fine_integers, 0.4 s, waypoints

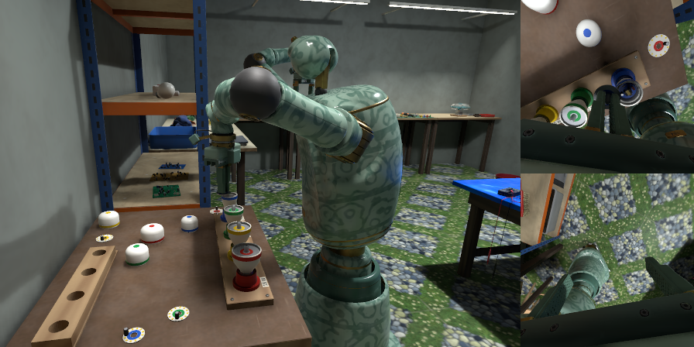R 92 -520 336, 0 1 -100, -68 -73 -1, 110. L 419 152 125, 0 1 -100, -51 -86 -1, 8. Base. Camera 357 1023 411, -4 -96 -27, -100 4 2
9159,-52031,33644,-29147,11502,10,11000,41941,15208,12519,-30229,8268,-13,822,0,0,0

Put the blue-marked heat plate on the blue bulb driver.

9148,-52003,33665,-29139,11500,4,11000,40537,11962,12329,-29298,11272,-72,22,1,12,3
